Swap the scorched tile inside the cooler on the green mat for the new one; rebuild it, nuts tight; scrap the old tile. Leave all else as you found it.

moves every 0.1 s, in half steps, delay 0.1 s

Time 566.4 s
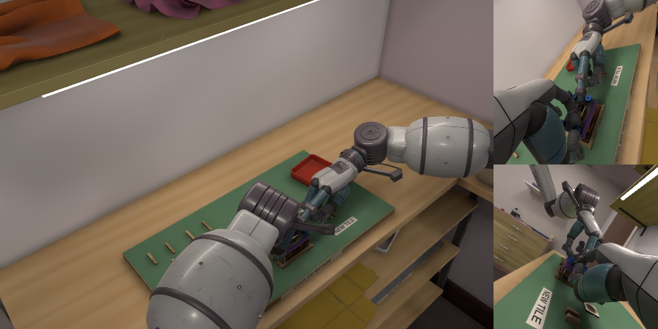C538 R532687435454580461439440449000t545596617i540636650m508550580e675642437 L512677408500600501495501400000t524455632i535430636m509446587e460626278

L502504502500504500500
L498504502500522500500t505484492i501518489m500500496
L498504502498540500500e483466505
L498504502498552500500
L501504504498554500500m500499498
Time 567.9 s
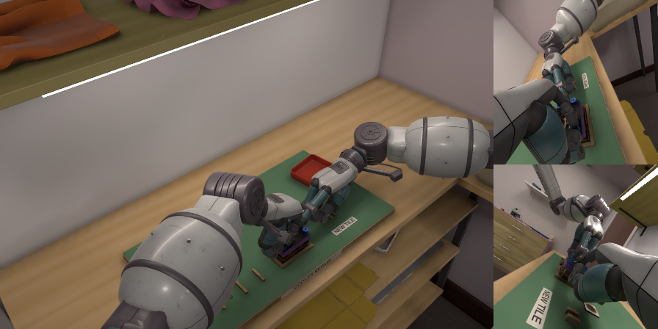C538 R533687435454580461439440449000t545596617i540636650m508550580e675642437 L513677408499600501439500421000t525455633i529428636m509445579e456617284

L504504499498556500500
L504504499498558500500
L504502499498554500500e505496546
L502502500498536500500
hold
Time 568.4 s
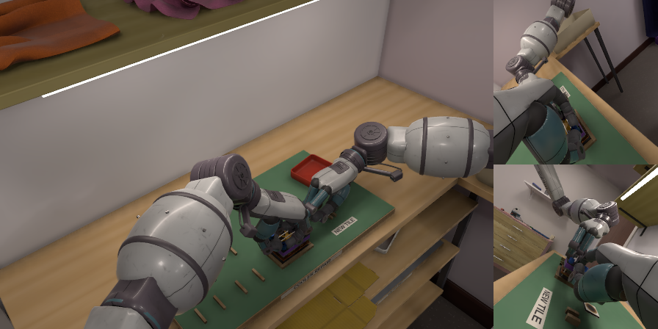C538 R533687435454580461439440449000t545596617i540636650m508550580e675642437 L514677409499600501410500457000t526455633i529428636m509445579e457617294

hold
hold
L502502498500520500500
L502502498500542500500
L502502500498554500500
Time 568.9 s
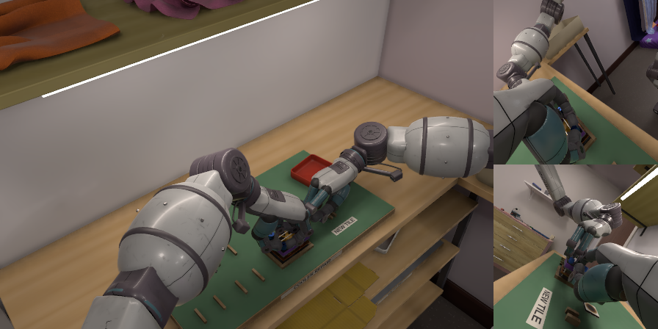C538 R532687435454580461439440449000t545596617i540636650m508550580e675642437 L514677409499600501406500466000t526455632i529429636m509445579e457616297

L502502500498556500500
L502502498498556500500e513492557
L502502498498552500500
L500502498498536500500
hold
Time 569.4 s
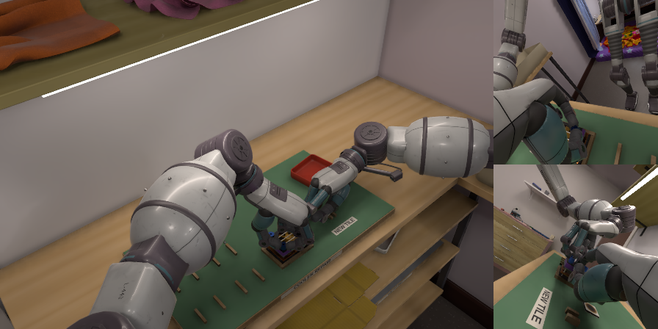C538 R533687435454580461439440449000t545596617i540636650m508550580e675642437 L515677409499600501401499511000t529455633i529428637m509445579e460615310

L497504496t498484492i502519488m500499500
Ri497475506
hold
Lt499492496i501510494
Lt501500500i501500500m500501500
Li501500500
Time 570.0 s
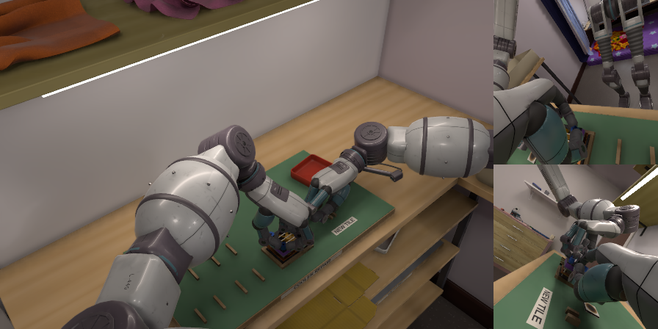C538 R533687435454580461439440449000t545596617i540636649m508550580e675642437 L515677409499600501402499518000t529456633i527428636m509444579e461615312

Lt500501500i501500500
Lt499501500i501500500
Lt499502500i500499500
Lt499506500i500495499m500500501
Lt497509500i498491498m500501507
Lt496506500i498493498m500502509
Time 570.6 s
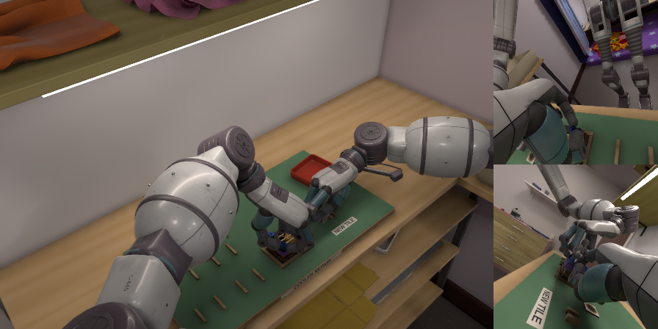C538 R533687435454580461439440449000t545596617i540636650m508550580e675642437 L515677408499600501402499518003t529459633i528425637m509445579e461615311

Lt497502500i499497499m500501509
Lt498499500i499501500m500499507
Lm500499505
hold
hold
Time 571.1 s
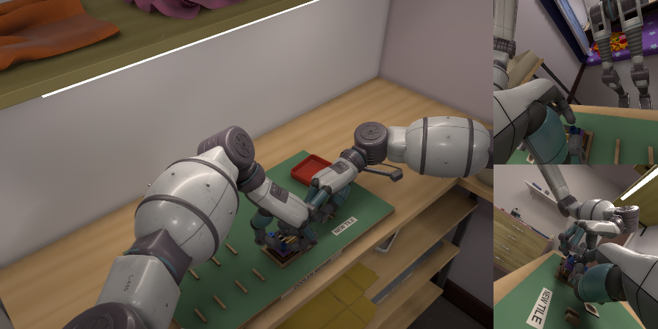C538 R533687435454580461439440449000t545596617i540636650m508550580e675642437 L515677408499600501402499518010t525464633i526419635m509446591e461615312

L498484502m500500501
L498468502500496500500
L496468503500476500500
L496488501500454498500e483494452
L496500499500436498500
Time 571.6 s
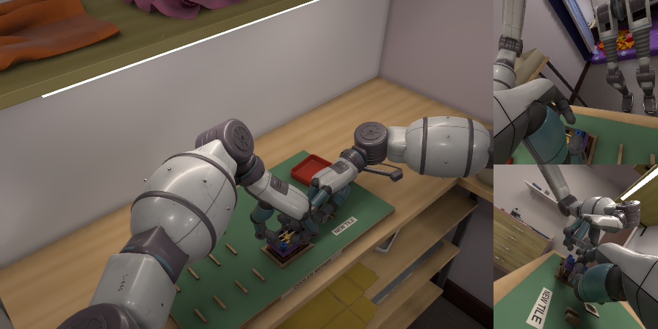C538 R533687435454580461439440449000t545596617i540636649m508550580e675642437 L514672408499600500400499508010t525463633i526420635m509446593e460614310

L496500501500430500500
L498502500502430500500
L498504500502430498500
L496506501502428498500e487496433
L496506501502428500500
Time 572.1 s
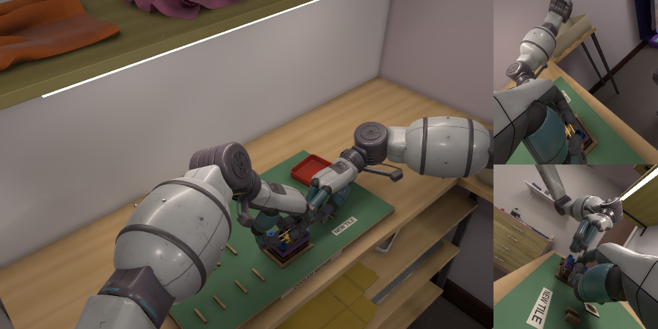C538 R533687435454580461439440449000t545596617i540636650m508550580e675642437 L514672408499600500413499451010t525463633i526420635m509446593e456614294

L496506501502430500500
L498504500502430500500
L496504501502430500500
L496504501502428500500
L498506500502428500500
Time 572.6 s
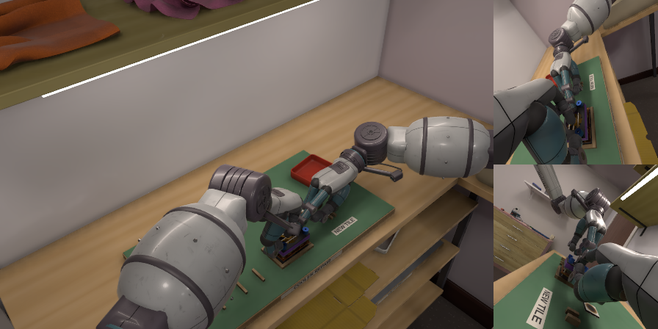C538 R533687435454580461439440449000t545596617i540636650m508550580e675642437 L513672407500600500456499410010t525463633i526420635m509446593e454614283

L498506502502434502500
L497504505502456502500
hold
L498502502
hold
